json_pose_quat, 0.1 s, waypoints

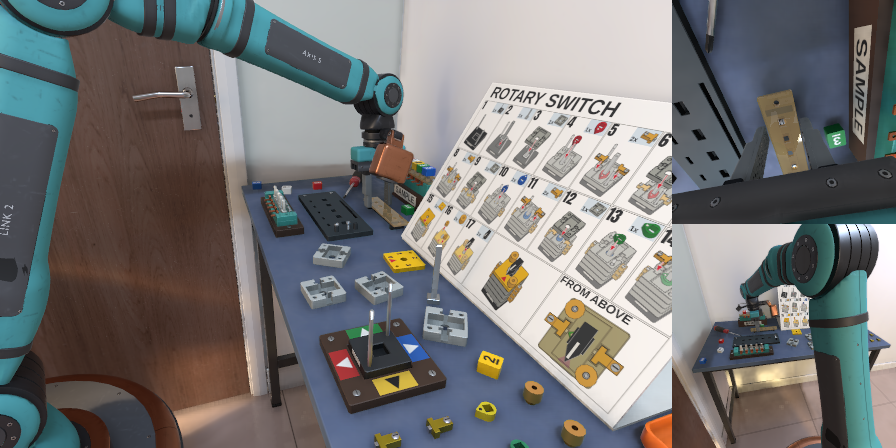R 738 286 807, 1 -11 -99, 99 13 0, 38. Camera 487 -517 1119, 17 90 -40, 98 -19 0
{"arm": {"position": [0.738, 0.286, 0.807], "rotation": [0.040, 0.660, 0.749, -0.035], "gripper": 0.038}}

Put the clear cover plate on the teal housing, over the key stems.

{"arm": {"rotation": [0.038, 0.660, 0.749, -0.032], "gripper": 0.030}}
